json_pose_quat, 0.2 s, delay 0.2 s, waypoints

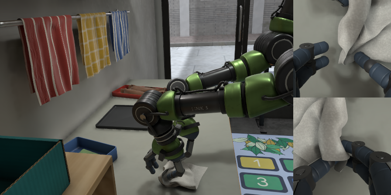R 512 -1 30, 33 34 -88, 94 -24 25, 0, tips 0 -6 146, 12 5 148, -12 4 147. L 534 88 45, 23 -30 -93, -92 24 -31, 35, tips 0 26 145, 12 -27 146, -12 -26 146. Base. Camera 397 729 515, 24 -91 -33, -97 -24 -6
{"right": {"position": [0.512, -0.001, 0.030], "rotation": [0.028, -0.750, -0.615, -0.239], "gripper": 0.000, "thumb": [0.000, -0.006, 0.146], "index": [0.012, 0.005, 0.148], "middle": [-0.012, 0.004, 0.147]}, "left": {"position": [0.534, 0.088, 0.045], "rotation": [0.003, -0.585, 0.788, -0.192], "gripper": 0.035, "thumb": [0.000, 0.026, 0.145], "index": [0.012, -0.027, 0.146], "middle": [-0.012, -0.026, 0.146]}, "base": [0.000, 0.000, 0.000]}

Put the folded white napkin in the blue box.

{"right": {"position": [0.513, -0.001, 0.030], "thumb": [0.000, 0.022, 0.128], "index": [0.012, -0.019, 0.135], "middle": [-0.012, -0.018, 0.135]}, "left": {"position": [0.533, 0.089, 0.036], "rotation": [0.004, -0.586, 0.790, -0.182], "gripper": 0.027, "thumb": [0.000, 0.022, 0.145], "index": [0.012, -0.021, 0.146], "middle": [-0.012, -0.020, 0.146]}}
